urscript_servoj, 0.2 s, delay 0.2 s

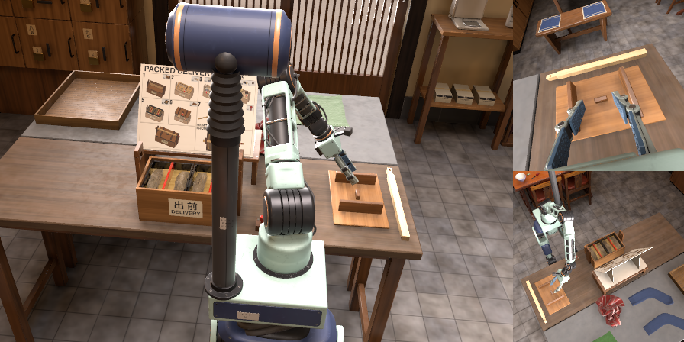R joints -12 55 -27 87 -25 40 104, 589 -234 915, 1 -61 -79, -100 -1 0, 64. Torso joints 405. Base. Camera -884 44 1931, 82 3 -58, 7 -100 5
servoj([-0.2073, 0.9627, -0.4755, 1.5202, -0.4310, 0.7031, 1.8184])
rq_move(138)
set_torso([0.405])
set_base([0.000, 0.000, 0.0000])

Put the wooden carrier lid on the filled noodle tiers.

servoj([-0.1848, 1.0004, -0.4610, 1.5058, -0.4509, 0.6796, 1.8440])
